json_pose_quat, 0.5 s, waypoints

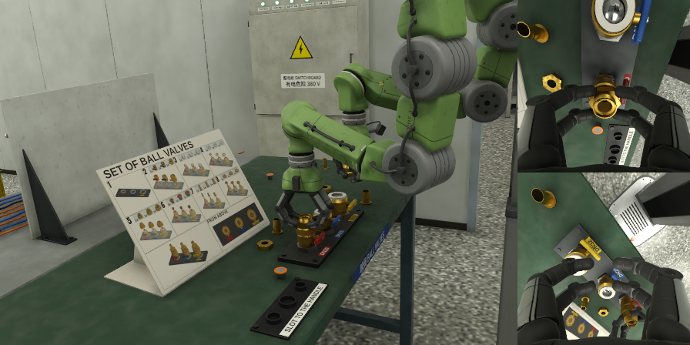R 295 -112 130, 0 0 -100, -78 62 0, 23, tips 19 -20 131, 18 19 131, -18 19 131, -18 -19 130. L 357 81 71, 0 0 -100, -100 -6 0, 23, tips 19 21 130, 18 -18 130, -18 -17 130, -18 19 131. Base. Camera -83 1045 532, 48 -83 -29, -88 -48 -8
{"right": {"position": [0.295, -0.112, 0.130], "rotation": [0.002, 0.433, -0.901, -0.001], "gripper": 0.023, "thumb": [0.019, -0.020, 0.131], "index": [0.018, 0.019, 0.131], "middle": [-0.018, 0.019, 0.131], "ring": [-0.018, -0.019, 0.130]}, "left": {"position": [0.357, 0.081, 0.071], "rotation": [0.000, 0.729, -0.684, -0.002], "gripper": 0.023, "thumb": [0.019, 0.021, 0.130], "index": [0.018, -0.018, 0.130], "middle": [-0.018, -0.017, 0.130], "ring": [-0.018, 0.019, 0.131]}, "base": [0.000, 0.000, 0.000]}

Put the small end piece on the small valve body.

{"right": {"position": [0.296, -0.112, 0.130], "rotation": [0.003, 0.433, -0.901, -0.001], "thumb": [0.019, -0.019, 0.130], "index": [0.018, 0.020, 0.131], "middle": [-0.018, 0.020, 0.131], "ring": [-0.018, -0.020, 0.131]}, "left": {"position": [0.357, 0.079, 0.070], "rotation": [0.001, 0.296, -0.955, 0.001], "gripper": 0.008, "thumb": [0.019, 0.011, 0.125], "index": [0.018, 0.001, 0.120], "middle": [-0.018, 0.001, 0.120], "ring": [-0.018, -0.002, 0.117]}}
